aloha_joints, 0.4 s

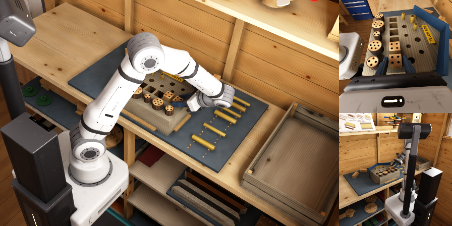R joints 38 23 110 39 87 -146, 444 -122 1001, 0 80 -60, 100 1 1, 41. Torso joints 441. Base. Camera -523 -658 2049, 60 36 -71, 58 -81 9
[0.663, 0.406, 1.924, 0.679, 1.511, -2.545, 0.37, 0.441, 0.000, 0.000, 0.000]

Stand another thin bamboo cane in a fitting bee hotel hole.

[0.663, 0.371, 1.899, 0.678, 1.559, -2.507, 0.37, 0.441, 0.000, 0.000, 0.000]
